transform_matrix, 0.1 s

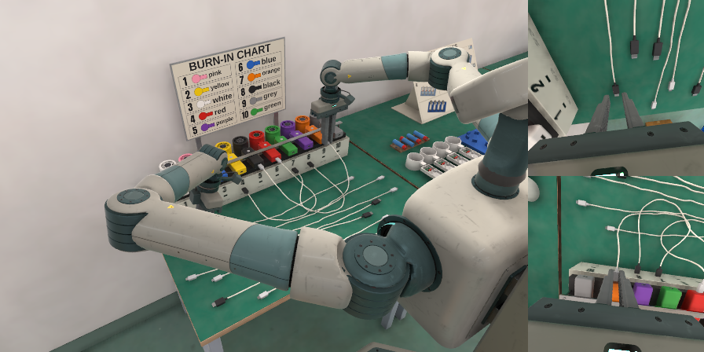R 720 -181 927, 0 0 -100, -1 100 0, 12. L 611 378 850, 0 30 -96, -100 0 0, 29. Base. Camera -161 535 1657, 70 -35 -62, -49 -87 -5
right matrix: -1.000 -0.007 0.000 0.720 -0.007 1.000 0.003 -0.181 0.000 0.003 -1.000 0.927; gripper: 0.012
left matrix: 0.003 -1.000 0.001 0.611 -0.955 -0.003 0.295 0.378 -0.295 -0.002 -0.955 0.850; gripper: 0.029
base: 0.000 0.000 0.000

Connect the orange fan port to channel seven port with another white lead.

right matrix: -1.000 -0.007 -0.009 0.720 -0.007 1.000 0.000 -0.181 0.009 0.000 -1.000 0.927; gripper: 0.025
left matrix: 0.003 -1.000 0.001 0.610 -0.955 -0.003 0.295 0.378 -0.295 -0.002 -0.955 0.850
